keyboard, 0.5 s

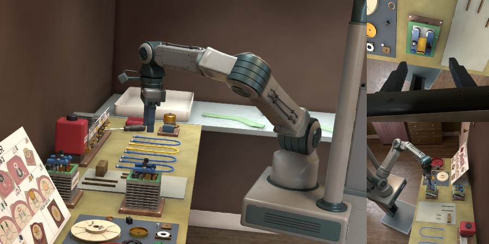R -73 447 1737, 0 100 0, -19 0 98, 70. Base. Camera 1533, 2 24 97, 100 -8 0

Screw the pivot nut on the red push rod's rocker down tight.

esc
